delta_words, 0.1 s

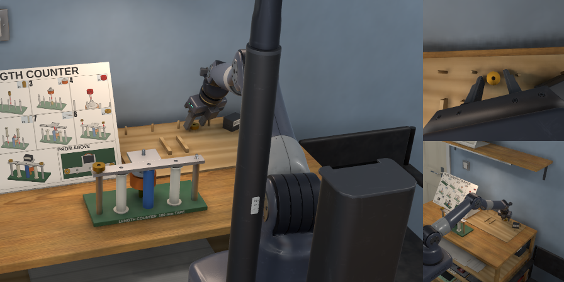R 7 918 1875, -30 87 39, 80 0 60, 45. Base. Camera 1805, 3 46 89, 100 -6 0

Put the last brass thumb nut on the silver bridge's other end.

R right 0 close 40 B500500500
